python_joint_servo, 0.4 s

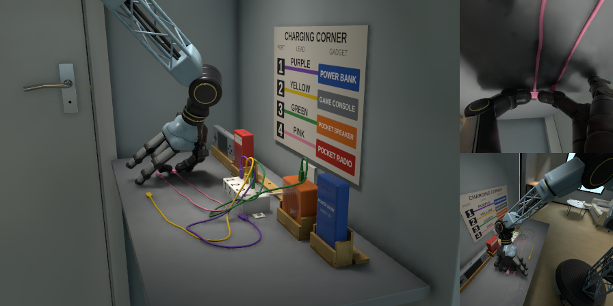R joints -61 76 -20 67 -119 -59 -27, 470 695 15, -41 27 -87, -74 -65 15, 10, tips 0 -21 157, 30 104 172, 0 12 160, -30 109 169. Torso joints 633. Camera 773 -483 393, -12 96 -27, 99 11 -2
arm.servo_j([-1.059, 1.322, -0.347, 1.178, -2.072, -1.030, -0.474])
arm.gripper.move(0.010)
arm.move_thumb(0.000, -0.021, 0.157)
arm.move_index(0.030, 0.104, 0.172)
arm.move_middle(0.000, 0.012, 0.160)
arm.move_ring(-0.030, 0.109, 0.169)
torso.move(0.633)

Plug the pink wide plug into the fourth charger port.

arm.servo_j([-1.062, 1.304, -0.351, 1.188, -2.076, -1.039, -0.470])
arm.gripper.move(0.000)
arm.move_thumb(0.000, -0.016, 0.155)
arm.move_index(0.030, 0.096, 0.176)
arm.move_middle(0.000, 0.006, 0.157)
arm.move_ring(-0.030, 0.103, 0.173)
